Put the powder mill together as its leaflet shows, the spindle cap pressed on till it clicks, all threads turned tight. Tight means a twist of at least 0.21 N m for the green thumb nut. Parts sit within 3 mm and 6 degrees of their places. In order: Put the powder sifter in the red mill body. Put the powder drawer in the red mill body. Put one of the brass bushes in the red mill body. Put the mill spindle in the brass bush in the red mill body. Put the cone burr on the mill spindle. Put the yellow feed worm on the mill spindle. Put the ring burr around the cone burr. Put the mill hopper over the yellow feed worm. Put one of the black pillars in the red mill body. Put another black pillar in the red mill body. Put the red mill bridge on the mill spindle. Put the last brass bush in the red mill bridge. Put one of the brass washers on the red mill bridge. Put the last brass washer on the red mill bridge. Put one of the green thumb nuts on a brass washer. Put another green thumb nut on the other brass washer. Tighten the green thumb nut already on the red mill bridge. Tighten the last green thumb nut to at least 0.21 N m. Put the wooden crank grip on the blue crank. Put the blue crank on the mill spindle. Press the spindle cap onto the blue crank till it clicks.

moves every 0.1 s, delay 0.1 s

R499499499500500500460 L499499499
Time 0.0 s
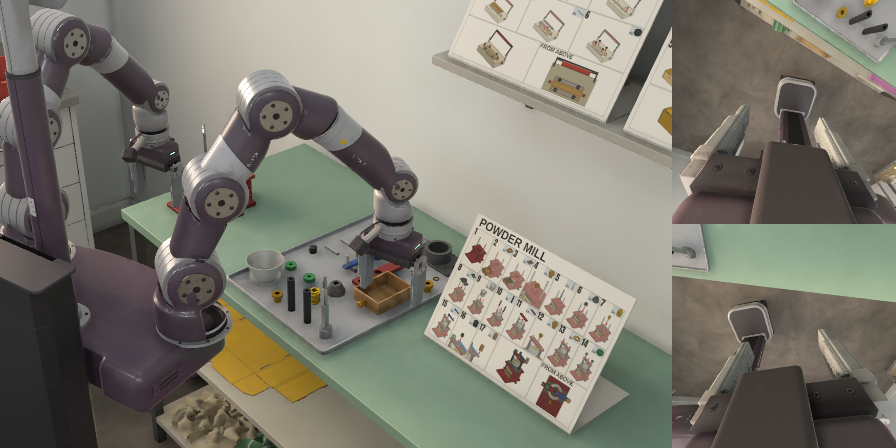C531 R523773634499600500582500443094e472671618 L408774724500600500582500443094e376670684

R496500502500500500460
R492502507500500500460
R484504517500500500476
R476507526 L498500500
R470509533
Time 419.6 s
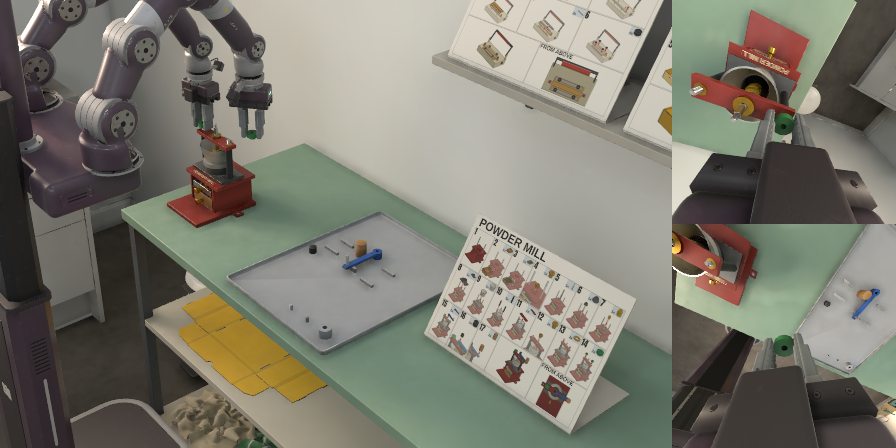C531 R449786819500600500598500478028e415679784 L413808876500600501423500564027e375696854

hold
L499499499500500500500
hold
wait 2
L499499499500500500511
hold
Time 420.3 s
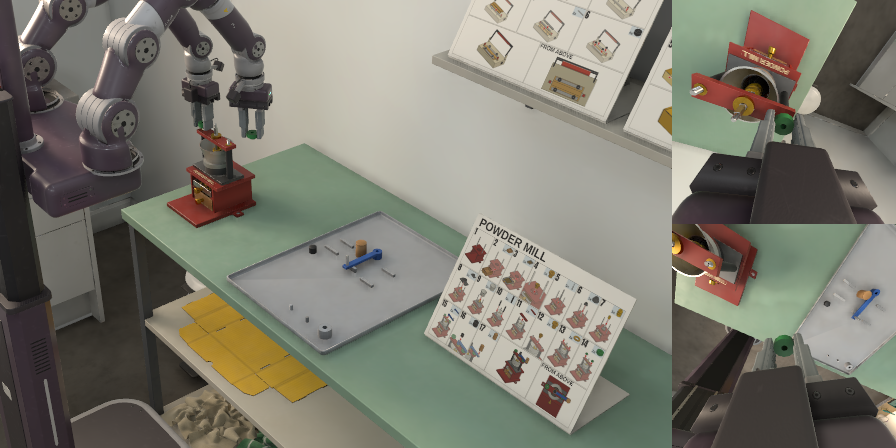C531 R449786819500600500598500478028e415678784 L413808876501600501423500564028e375696854

hold
L499498500500490500500
L500497501500476501500
L500497501500462501500
L500498500500451500500
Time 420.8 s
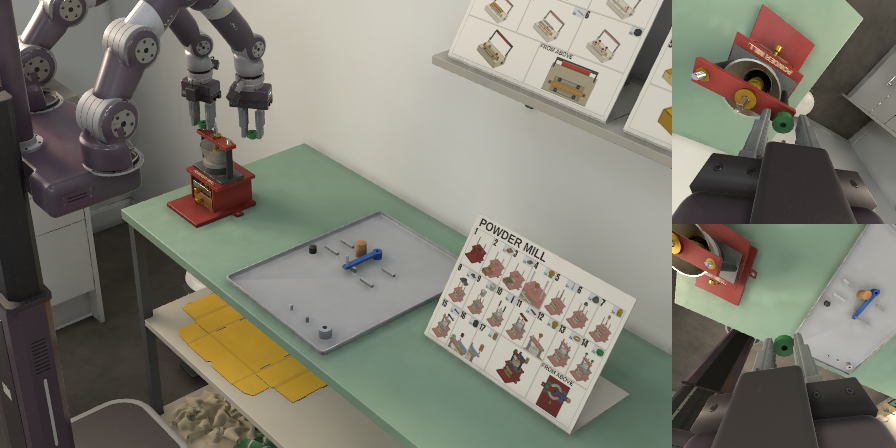C531 R449786819500600500598500478028e415678784 L414807877500600500407500537038e375696854

L499499499500445500500
L499499499500443500500
L499500499500443500500
L499500499501443500500
L499499499500443500500
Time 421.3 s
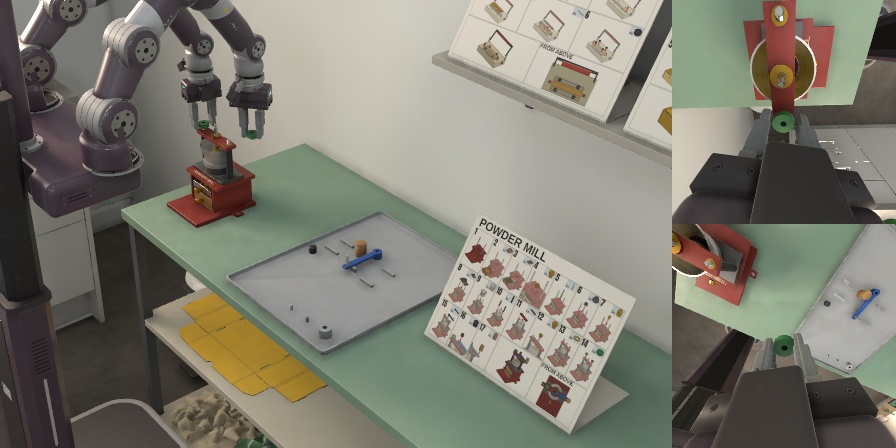C531 R449786819500600500598500478028e415678784 L414807876500600500422500438038e375696854

L499499499500444500500
L499499500500443500500
L499499499500442500500
L499499499500442500500
L499499499500443500500
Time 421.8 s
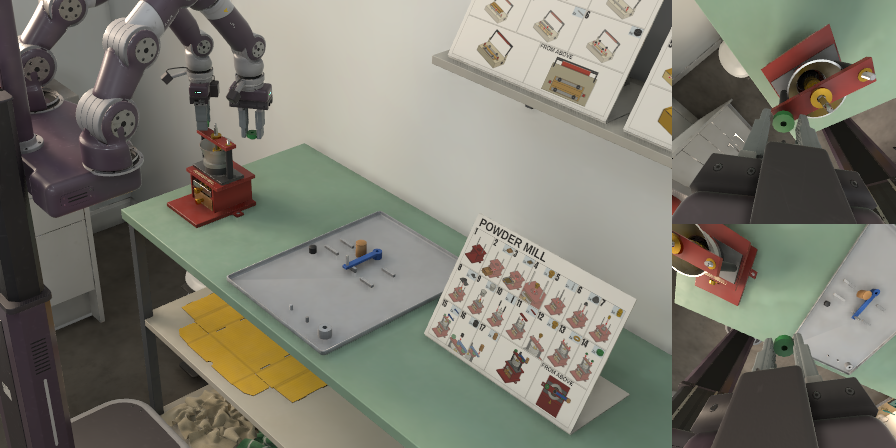C531 R449786819500600500598500478028e415678784 L414807876500600500505500400038e375696854

L499499500500444500500
L499499500500443500500
L499499499500442500500
L499499499500443500500
L499499499500442500500
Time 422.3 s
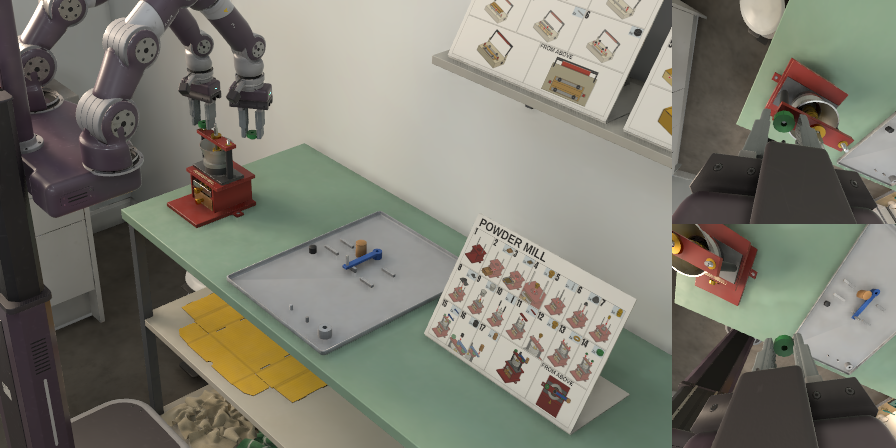C531 R449786819500600500598500478028e415678784 L414807877500600500593500464038e375696854

L499499499501442500500
L499499499501443500500
L499499499500443500500
L499499500500443500500
L500500500500442500500
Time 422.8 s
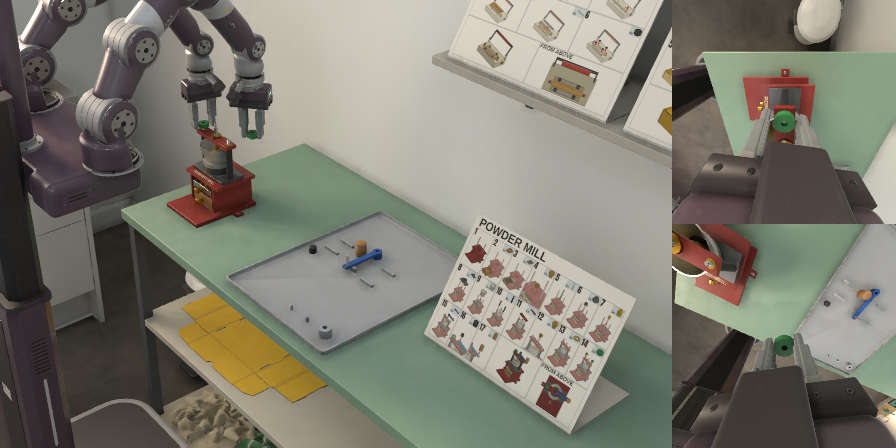C531 R449786819500600500598500478028e415678784 L413807876500600500576500565038e375696854

L500500500501443500500
L499499499501444500500
L499499499501449499500
L499499499500458499462
L499499499500472500500
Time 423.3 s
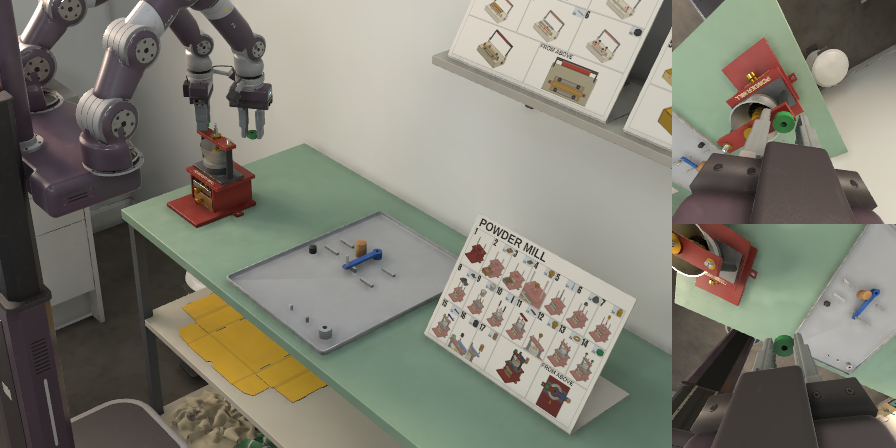C531 R449786819500600500598500478028e415678784 L414807876500600500498500600037e375696854

L499498499500488500500
hold
hold
hold
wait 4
L499498499500514500500
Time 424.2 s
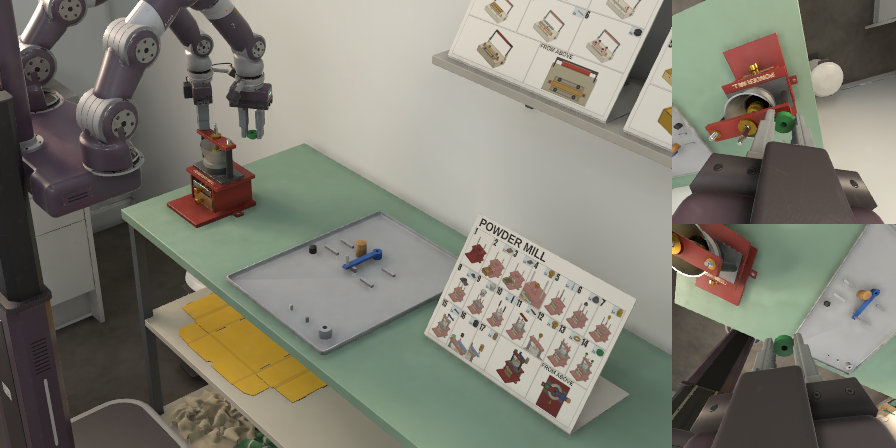C531 R449786819500600500598500478028e415678784 L414807877500600500481500598027e374696854

L499498499500530500500
L499498499500543500500
L499498498500553500500
L499498498500556500500
L499498498500558500500
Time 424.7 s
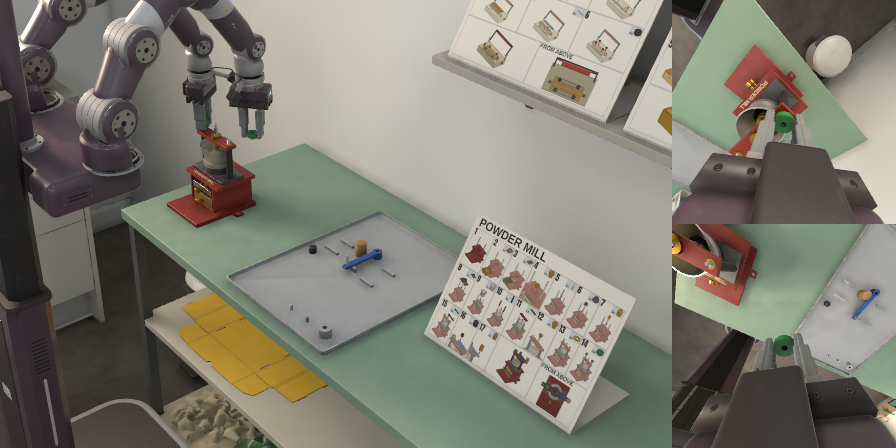C531 R449786819500600500598500478028e415678784 L414807877500600500538500592027e374696854

L499498498500557500500
L499498498500558500500
L499498498500557500500
L499498498499557500500
L499498498499558500500
